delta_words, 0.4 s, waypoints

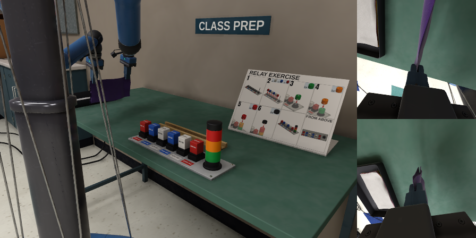R -297 254 1542, -15 98 15, 68 21 -71, 3. L -445 252 1399, -15 98 15, 67 21 -71, 2. Base. Camera 436, 0 31 95, 100 -1 0

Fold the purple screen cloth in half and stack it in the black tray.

R right 0 open 1 L right 0 B555574501
